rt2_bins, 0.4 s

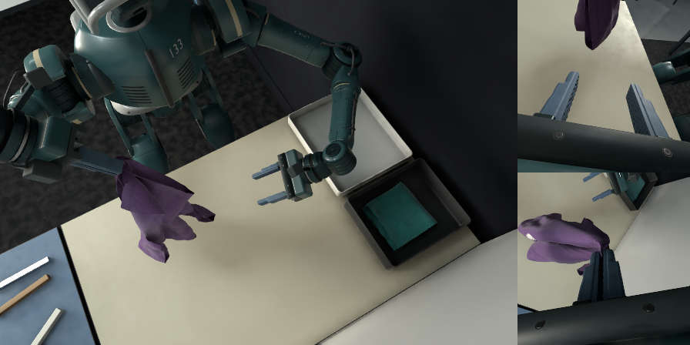R 424 -140 1286, 23 55 -80, 45 67 59, 3. L 447 100 943, -28 -82 -51, -95 29 5, 58. Base. Camera 747 -44 1807, -36 17 -92, 47 88 -2

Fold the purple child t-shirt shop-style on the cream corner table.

0 123 137 128 105 103 156 255 125 134 123 112 129 118 129 128 128 128
